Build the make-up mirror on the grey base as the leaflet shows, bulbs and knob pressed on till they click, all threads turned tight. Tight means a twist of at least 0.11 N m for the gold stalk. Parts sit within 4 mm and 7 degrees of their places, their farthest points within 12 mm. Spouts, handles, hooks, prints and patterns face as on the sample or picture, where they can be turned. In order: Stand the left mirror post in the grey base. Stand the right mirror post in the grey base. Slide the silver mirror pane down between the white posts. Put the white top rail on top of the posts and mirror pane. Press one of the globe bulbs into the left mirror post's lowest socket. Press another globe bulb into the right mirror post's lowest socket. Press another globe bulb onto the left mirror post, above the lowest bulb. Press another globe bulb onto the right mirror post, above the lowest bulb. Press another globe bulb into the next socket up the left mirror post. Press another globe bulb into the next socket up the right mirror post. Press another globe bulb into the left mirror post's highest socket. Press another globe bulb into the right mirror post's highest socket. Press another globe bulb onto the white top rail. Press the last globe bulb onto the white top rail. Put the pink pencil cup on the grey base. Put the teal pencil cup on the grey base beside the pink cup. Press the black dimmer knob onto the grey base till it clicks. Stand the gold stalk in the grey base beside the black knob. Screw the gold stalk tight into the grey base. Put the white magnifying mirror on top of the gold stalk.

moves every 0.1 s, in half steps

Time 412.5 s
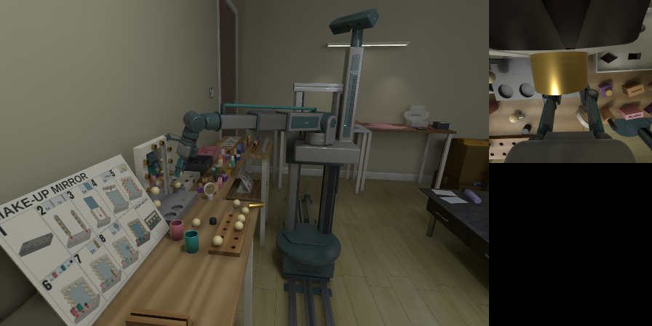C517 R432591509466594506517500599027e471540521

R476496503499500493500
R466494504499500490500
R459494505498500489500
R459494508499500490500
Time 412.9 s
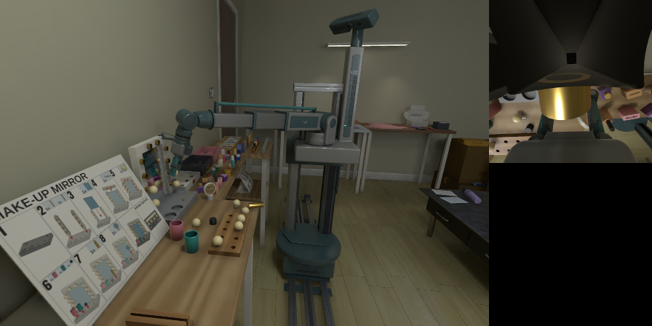C517 R427590510473596505517500599027e464538521

R462496505499500493500
R464496506
R469498504
R474500502
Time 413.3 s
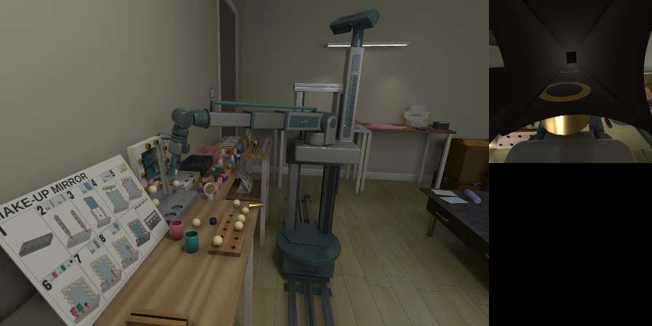C517 R426590510477597504516499599027e459537522

R484500501502502511500
R497504500502502517500
R510506499502500520500
R516508499502500520500
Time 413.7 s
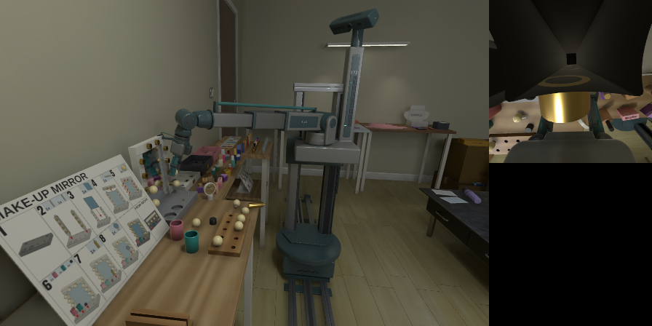C517 R427590510471595505516500599027e463538522

R518506499502500514500
hold
R508502500
hold
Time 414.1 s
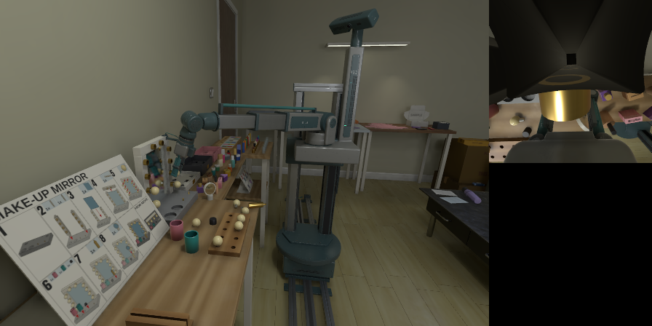C517 R429591510465594506516500599027e469540522

hold
hold
hold
R501498499499500499510
hold
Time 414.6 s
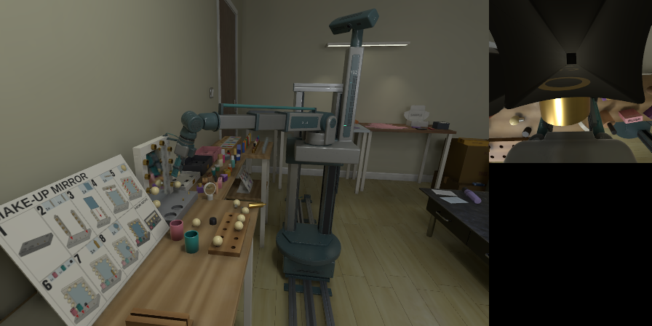C517 R429591510465594506516500599027e469540521

hold
hold
hold
R503492500
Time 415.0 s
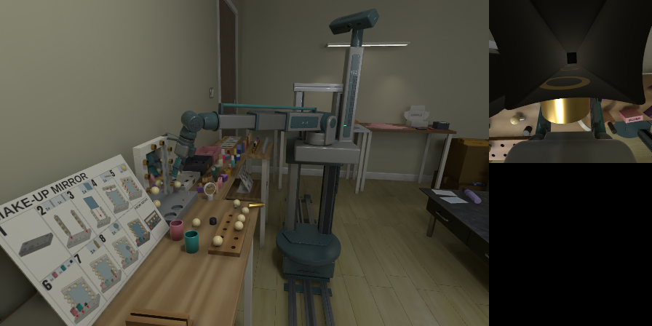C517 R430591510466594505516500599037e469540522

R507480499
R517468495501498499500
R529460487501494499500
R545470475500484497500
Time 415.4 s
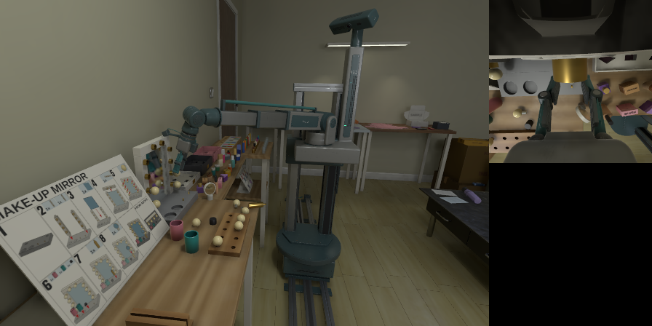C517 R433586508466594505514500599037e471536521

R561490460499472496500
R580510443499456496500
R597526428496444496503
R613532416496436496500
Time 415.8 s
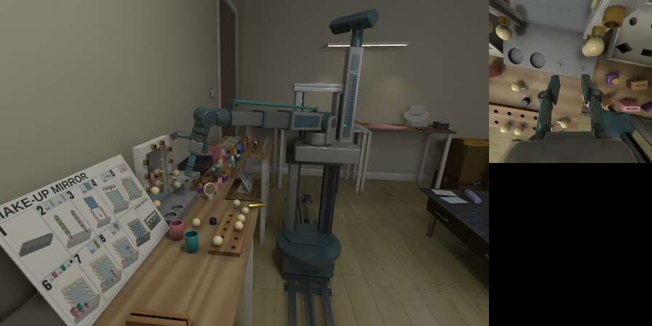C517 R447587498469595495488501599039e481535518

R620536412494432497500
R623538409494430500500
R624538408493430504500
R624538408491430505500
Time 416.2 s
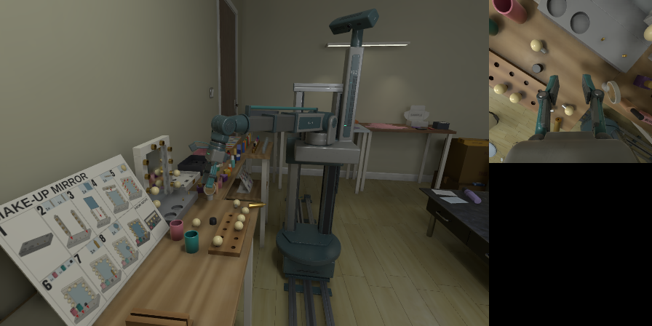C517 R468594483473594480450504586040e498541513

R624536408491430508500
R620536409490432509500
R616534413490436512500
R602530422490442512500
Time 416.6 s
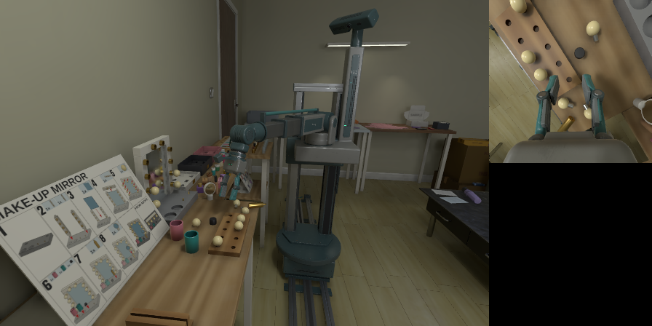C517 R488600467478591466420503560040e514548507

R588524436490452512500
R564520452493464510500
R545512467495476507500
R525506483
